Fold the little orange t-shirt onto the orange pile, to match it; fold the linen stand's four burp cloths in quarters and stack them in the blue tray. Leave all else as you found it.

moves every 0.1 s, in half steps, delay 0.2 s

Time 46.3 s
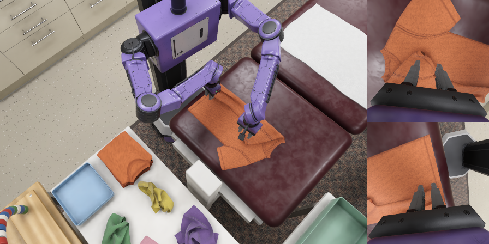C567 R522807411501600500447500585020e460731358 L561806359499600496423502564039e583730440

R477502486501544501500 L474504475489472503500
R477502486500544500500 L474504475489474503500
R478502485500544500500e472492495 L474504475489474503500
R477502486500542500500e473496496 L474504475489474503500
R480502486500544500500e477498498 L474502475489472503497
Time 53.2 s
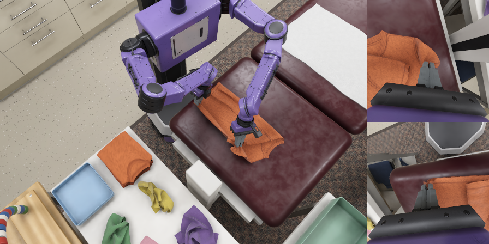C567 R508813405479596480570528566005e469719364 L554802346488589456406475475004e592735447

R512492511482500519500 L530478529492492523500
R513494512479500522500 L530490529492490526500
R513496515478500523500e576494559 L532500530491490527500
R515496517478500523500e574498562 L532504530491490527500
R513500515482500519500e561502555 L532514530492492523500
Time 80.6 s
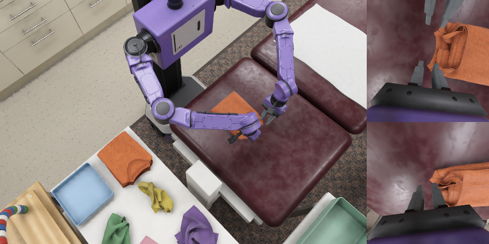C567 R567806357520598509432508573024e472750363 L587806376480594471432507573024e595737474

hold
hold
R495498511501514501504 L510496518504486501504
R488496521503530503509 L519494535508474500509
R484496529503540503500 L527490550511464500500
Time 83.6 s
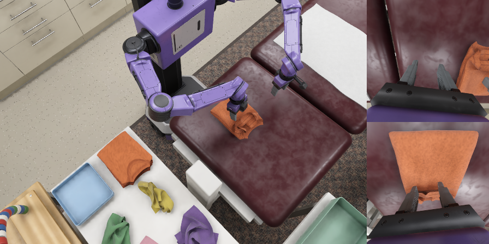C567 R556809387513598488567500574050e473737362 L607802415500600499421500438050e603725497

R515532484e510524504
R526520470e514520505
R536508462e514516508
R539504460e519512509
R539504460e520514511
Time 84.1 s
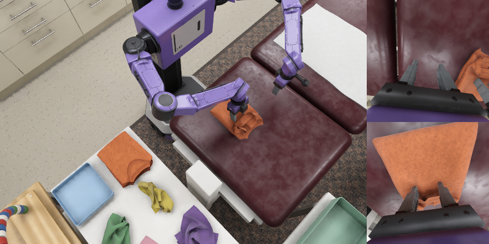C567 R559815385512598487573500569050e476740364 L607802416500600500427500431050e603725497

R539504460e521512512
R536502462e521510512
R532502467e521510512
R530502468e521512512
R530502468e519514512
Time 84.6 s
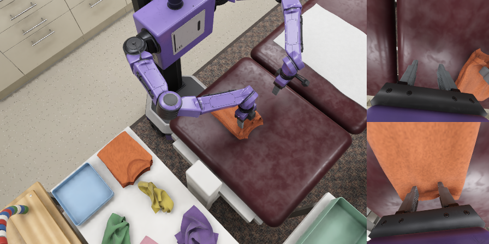C567 R567815376512599488573500569050e481743366 L607802416500600500427500431050e603725497

R530502468
R528500471
R518480481
R507458493
R499440501
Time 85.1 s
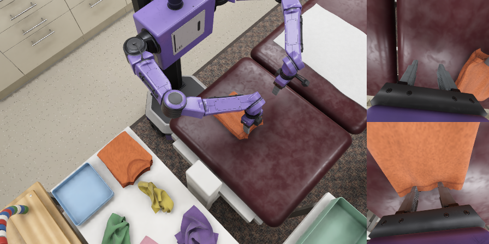C567 R573816370512599488573500569050e485744369 L608802416500600500427500431050e603725497

R492438509
R474452533497500497500e474470484
R455470559494500494500e461472477
R439484578491500492500e457474475
R434488586490500490500e457472478
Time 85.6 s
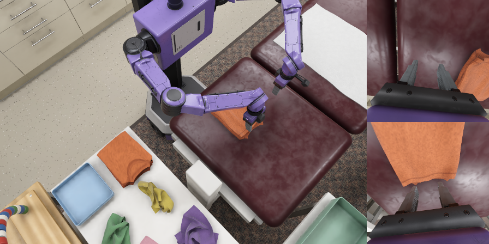C567 R571805372513598486573500569050e481738366 L608802416500600500427500431050e603726497

R431490589490500490500e467472485
R431490589490500490500e476474491
R433490588490500490500e484472496
R434490584491502492500e492474500
R455494559494500494500
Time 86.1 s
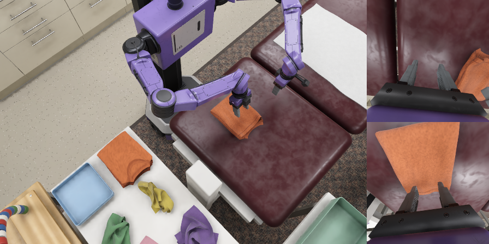C567 R558802391520596479572500569050e474731363 L608802416500600500427500431050e603725497

R475498532
hold
L500500500
hold
hold
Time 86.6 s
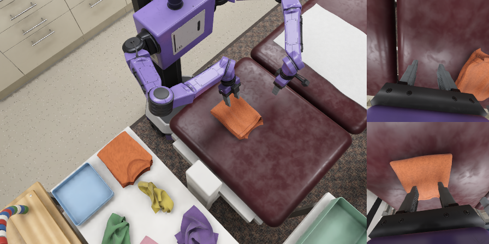C567 R550801400524594475572500569050e473729363 L607802416500600500427500431050e603726497

hold
R507504513497500500500 L474504475499500501500
R516508524494500503503 L448508450496500504503
R522512532492500503500 L428512431
R523512533493500504503 L423514427494500506503
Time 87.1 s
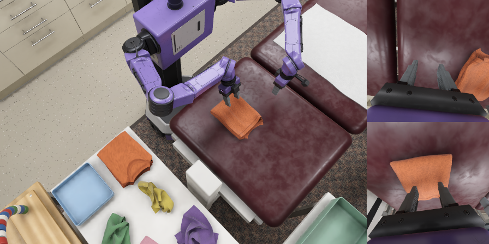C567 R551801401523594475573500569050e476729364 L605802414500600500427499431050e602726494

R525512535493500502500e549502530 L422512425494500506500
R523512536493500502500e547504531 L421512427494500506500
R523512536493500502500e547504534 L421510424493500504500
R521518533494500503500e546504536 L423518430493500504500
R516544524e537522527 L442544448
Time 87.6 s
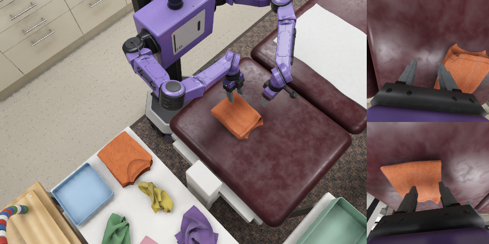C567 R556804408521593470573506569055e487728371 L589805398496600496427494431054e598729480

R507572513499500501500e527540518 L465572470497500503500
R502570504e514544505 L487570488
R501548501e507532501 L497548494
R500526500e501520499 L501526499
R499518501 L499518501
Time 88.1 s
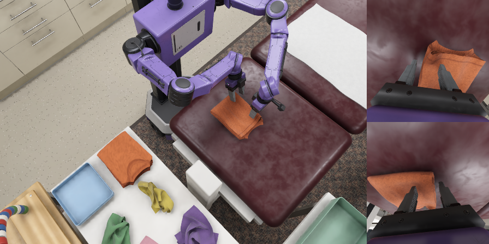C567 R559815412519593468573509568055e492735375 L580816390493600494428491432054e594736472

L500512500
L500506500
R499504499500500500500
hold
hold
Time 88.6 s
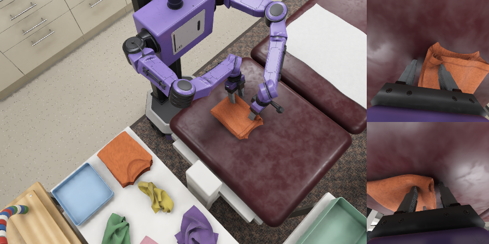C567 R559818412520592467572509568055e492736375 L579819390493600494428491432054e594737472

hold
R500502500
hold
R497502497 L499502499
R496502496500500500493 L496502496501500499493
R493504493 L494502494
R493504493500500500486 L493502493500500500486
R493504493 L493502493
R493504493503500500490 L494504494500500500490
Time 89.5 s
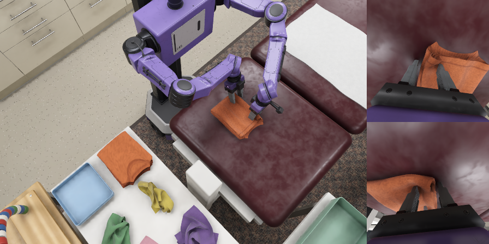C567 R558818411520592467572509568039e492736374 L579818389494600494428491432039e593737471

R493504493503500500490 L494504494500500500490
R493504493501500501493 L494504494501500499493
R491504492500500500500 L493504493
R491504492500500500490 L494504494501500499492
R491506492 L494504492
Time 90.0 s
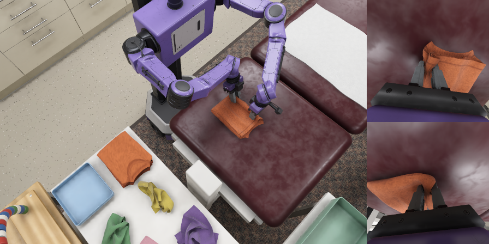C567 R557817410520592467572509568023e490735373 L577818388494600494428491432022e592737470

R493506493501500501493 L496506493500500500492
R494506492501500501493 L494506494501500501492
L496506496
L497506497
R497506497 L499506499500500500500
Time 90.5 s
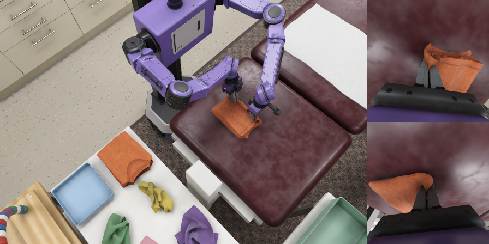C567 R555817409520592467572508569008e489735372 L576818387494600494427491432008e591738469

hold
hold
hold
hold
R493486493 L496486496
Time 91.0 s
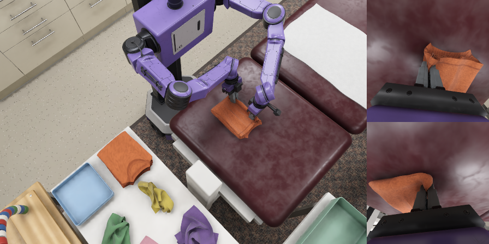C567 R555817409520592467572508569008e489735372 L576818386494600494427491432008e591738469

R490466490e484480490 L491466492
R488448486e477472486 L488448486
R486442486e474468486 L486440486
R478440485501500499500e464468480 L478440485503500497500
R470444482504500496500 L470442482504500496500
R463446478506500494500 L464446477506500494500
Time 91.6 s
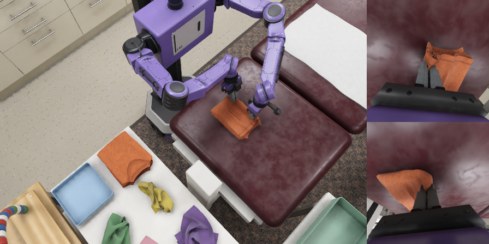C567 R553809407520593468572508569008e484729369 L574810384494600494427491432008e590733468

R461448477507502493500 L460446475507500493500
R461448477507502493500 L461446477507500493500
R464450480506500494500e436486475 L464448480507500493500
R476464485504500496500e453492483 L476464485
hold
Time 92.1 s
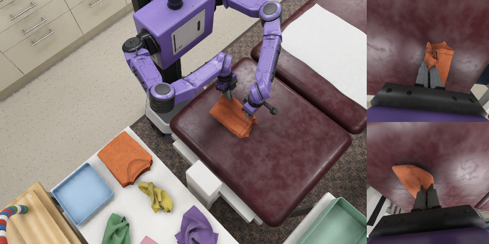C567 R545797402525593472573502569008e470724363 L566798380498600498427498431008e583726461

hold
R500500500
hold
hold
R484480496501500499500 L484480496501500499500
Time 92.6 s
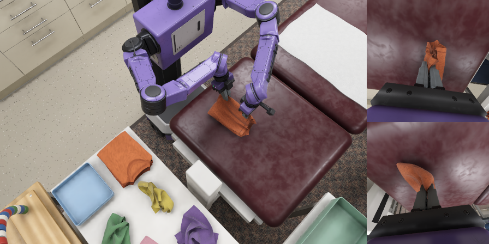C567 R543794401526593473573500569008e467723362 L564795378500600500427500431008e581725459

R472462492503500497500 L472462492503500497500
R462446488 L462444488504500496500
R457442487504500496500e438484490 L457442487504500496500
R457442487504500496500 L457440487504500496500
R462442491 L462442491504500496500
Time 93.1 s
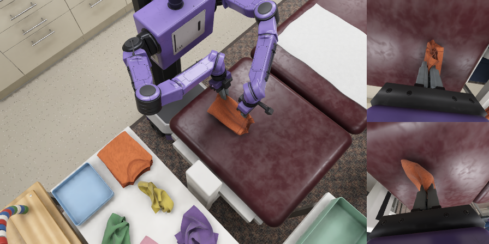C567 R538788399527593474573498569008e459720361 L559788377501600501427502431008e576721457

R472444512504500498500 L471444511
R484444534 L482444533503500497500
R493446551501500499500e510462515 L493446551503500497500
R497444558501500499500e517460519 L498444559
R497446558e519458521 L498446559503500497500
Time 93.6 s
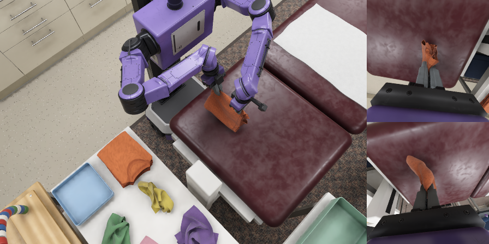C567 R532775401530593477572494569008e452714361 L553776379504600504427506431008e574713458

R496446557503502497500e519454524 L496444557
R496446557e518454525 L496444557
R496448554503500497500 L497448555504500498500
R498464540 L498464540
L499482521
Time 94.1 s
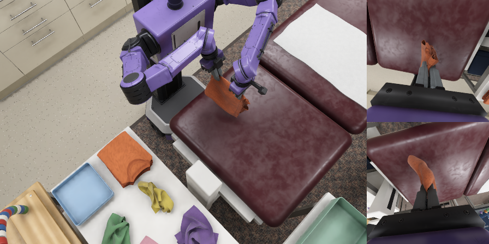C567 R531764413531592477573492568008e456704367 L552764391506600505427507432008e579705468

hold
hold
hold
hold
hold
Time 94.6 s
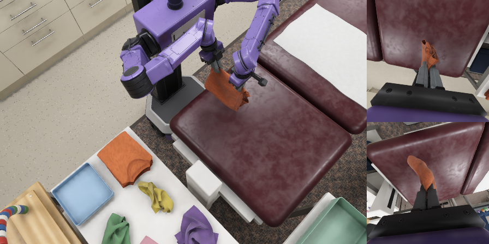C567 R531760417532592478572491568008e456702368 L552761394506600506427509432008e579703469

hold
hold
R500498500
hold
hold
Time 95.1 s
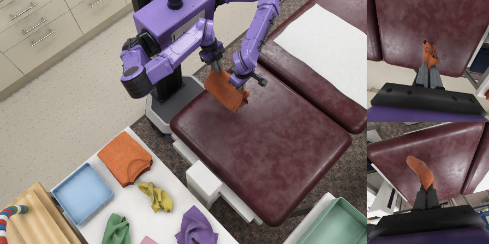C567 R531760417532592478572491568008e456702368 L552761395506600506427509432008e579703469

hold
hold
hold
hold
hold
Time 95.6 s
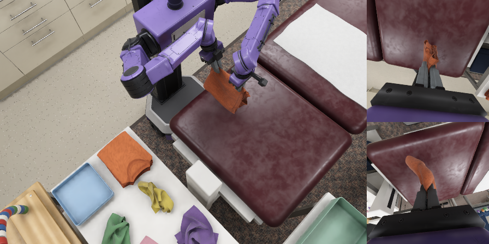C567 R531760417532592478572491568008e456702368 L552761395506600506427509432008e579703469

hold
hold
hold
R512518476497500500500 L512516476496500499500
R524534451494500500500 L526532450492500500500
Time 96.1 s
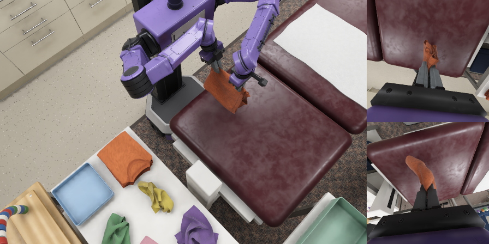C567 R531760417532592478572491568008e456702368 L552761395506600506427509432008e579703469

R534548430492500500500e505542477 L535548428490500502500
R536552421490500502500e507546476 L538552423490500502500
R536552421489500500500e507546479 L538552423490500499500
R537550424489502500500e507544481 L535550426487500499500
R535550426490502499500e502542483 L535550426487500499500
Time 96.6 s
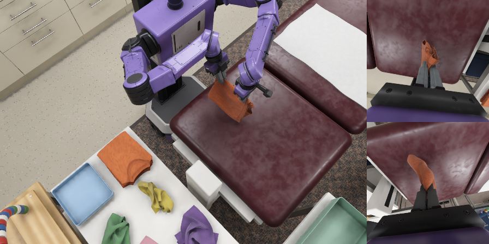C567 R537769404531591473572496569008e457710364 L558770381506600501427505431008e577710462

R537550430489500500500e510540487 L538552428487500499500
R541558448486500500500e530534495 L544560448486500500500
R546566472484500502500e554530504 L547566471484500502500
R551570493483500503500e571526513 L552570492482500505500
R554570504483500503500e578526519 L552570503482500505500
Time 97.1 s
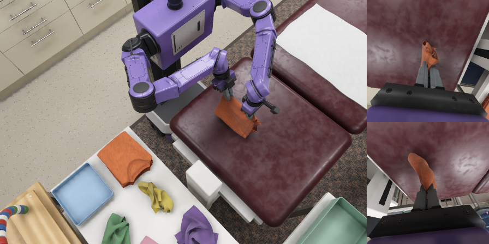C567 R545781390530589465573502569008e462718362 L566782368505600492427498431008e575721456

R553568514483500506500e586524529 L550568514483500509500
R549566524485498510500e590522539 L546566524485500510500
R545564534486498512500e592524546 L545564532485500513500
R545562540486500512500e590526553 L546562536485500513500
R545562540486500512500e588528559 L546562539486500514500
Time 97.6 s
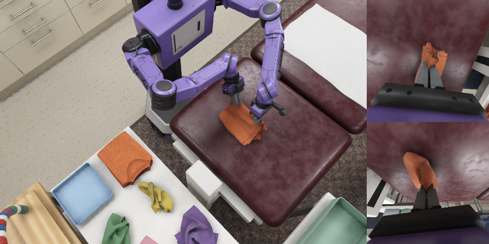C567 R556796393525586455572515568008e480723368 L577797371499598480428486432008e587729465

R545560540486500514500e583532563 L546562539486500514500
R548556543488500513500e579538568 L549556541488500513500
R551552548489500512500e574538573 L551552546489500512500
R552548553490498510500e568540576 L552548550489500512500
R551542551489498509527e560542576 L548544548490500510527
